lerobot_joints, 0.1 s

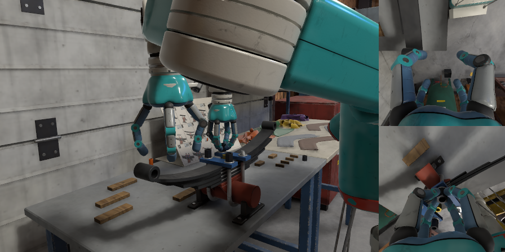R joints 90 20 -68 81 -92 95 74, 451 10 172, 0 0 -100, -100 -6 0, 14, tips 0 -14 123, 14 0 123, 0 14 123, -13 0 123. L joints 70 89 -49 118 -74 99 -93, 376 367 257, -1 -1 -100, -78 -63 1, 77, tips 0 45 123, 45 0 123, 0 -45 123, -45 0 123. Torso joints 429. Base. Camera 77 765 381, 54 -83 -17, -84 -54 -3
{"right_j1.pos": 89.8, "right_j2.pos": 20.4, "right_j3.pos": -67.7, "right_j4.pos": 80.8, "right_j5.pos": -91.7, "right_j6.pos": 94.8, "right_j7.pos": 74.3, "right_grip.pos": 11, "right_thumb_x.pos": 0.0, "right_thumb_y.pos": -13.7, "right_thumb_z.pos": 122.6, "right_index_x.pos": 14.3, "right_index_y.pos": 0.0, "right_index_z.pos": 122.6, "right_middle_x.pos": 0.0, "right_middle_y.pos": 13.9, "right_middle_z.pos": 123.0, "right_ring_x.pos": -13.1, "right_ring_y.pos": 0.0, "right_ring_z.pos": 123.1, "left_j1.pos": 70.2, "left_j2.pos": 88.8, "left_j3.pos": -49.0, "left_j4.pos": 117.9, "left_j5.pos": -73.5, "left_j6.pos": 98.7, "left_j7.pos": -92.9, "left_grip.pos": 61, "left_thumb_x.pos": 0.0, "left_thumb_y.pos": 45.0, "left_thumb_z.pos": 122.8, "left_index_x.pos": 44.7, "left_index_y.pos": 0.0, "left_index_z.pos": 123.2, "left_middle_x.pos": 0.0, "left_middle_y.pos": -45.2, "left_middle_z.pos": 123.2, "left_ring_x.pos": -45.3, "left_ring_y.pos": 0.0, "left_ring_z.pos": 123.2, "t1.pos": 429.0, "forward.pos": 0.0, "left.pos": 0.0, "turn_left.pos": 0.0}

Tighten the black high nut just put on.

{"right_j1.pos": 89.8, "right_j2.pos": 20.2, "right_j3.pos": -67.7, "right_j4.pos": 80.5, "right_j5.pos": -91.6, "right_j6.pos": 95.0, "right_j7.pos": 101.6, "right_grip.pos": 0, "right_thumb_x.pos": 0.0, "right_thumb_y.pos": 2.4, "right_thumb_z.pos": 112.9, "right_index_x.pos": -9.3, "right_index_y.pos": 0.0, "right_index_z.pos": 107.5, "right_middle_x.pos": 0.0, "right_middle_y.pos": -10.2, "right_middle_z.pos": 107.7, "right_ring_x.pos": 11.2, "right_ring_y.pos": 0.0, "right_ring_z.pos": 106.7, "left_j1.pos": 70.2, "left_j2.pos": 88.8, "left_j3.pos": -49.0, "left_j4.pos": 117.9, "left_j5.pos": -73.5, "left_j6.pos": 98.7, "left_j7.pos": -92.9, "left_grip.pos": 61, "left_thumb_x.pos": 0.0, "left_thumb_y.pos": 45.4, "left_thumb_z.pos": 122.8, "left_index_x.pos": 44.5, "left_index_y.pos": 0.0, "left_index_z.pos": 123.2, "left_middle_x.pos": 0.0, "left_middle_y.pos": -45.0, "left_middle_z.pos": 123.2, "left_ring_x.pos": -45.0, "left_ring_y.pos": 0.0, "left_ring_z.pos": 123.2, "t1.pos": 429.0, "forward.pos": 0.0, "left.pos": 0.0, "turn_left.pos": 0.0}
